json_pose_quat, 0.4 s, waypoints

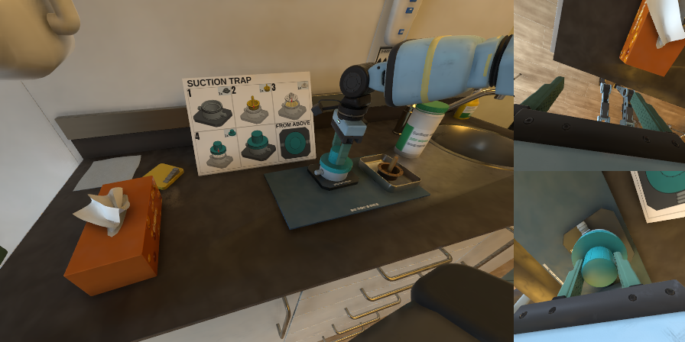R 547 -446 988, 0 0 -100, 90 -43 0, 47. L 418 253 1102, 0 0 -100, 0 -100 0, 110. Base. Camera 199 -34 1308, 72 -31 -62, -40 -92 0
{"right": {"position": [0.547, -0.446, 0.988], "rotation": [0.001, -0.845, -0.535, -0.001], "gripper": 0.047}, "left": {"position": [0.418, 0.253, 1.102], "rotation": [0.000, -1.000, 0.000, 0.000], "gripper": 0.110}, "base": [0.000, 0.000, 0.000]}

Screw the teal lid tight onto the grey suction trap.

{"right": {"position": [0.548, -0.447, 0.988], "rotation": [-0.002, -0.851, -0.526, -0.003], "gripper": 0.066}, "left": {"position": [0.418, 0.252, 1.102]}}
